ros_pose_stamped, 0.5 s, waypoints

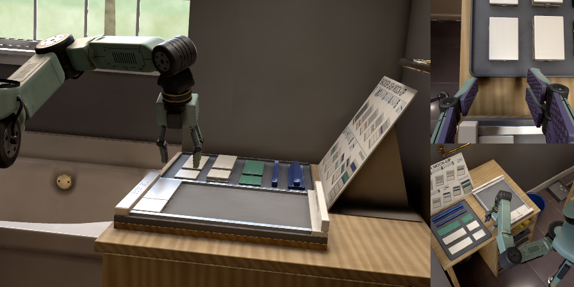R 627 113 74, 17 35 -92, 94 -35 4, 61. Base. Camera 378 -1171 360, 24 95 -19, 97 -23 7
pose: {position: {x: 0.6272, y: 0.1128, z: 0.0736}, orientation: {x: -0.803, y: -0.561, z: -0.174, w: 0.099}}
gripper: {position: 0.0609}
base: {forward: 0.0000, left: 0.0000, turn_left: 0.000}

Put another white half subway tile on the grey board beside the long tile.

pose: {position: {x: 0.6600, y: 0.1909, z: 0.0536}, orientation: {x: -0.803, y: -0.562, z: -0.176, w: 0.096}}
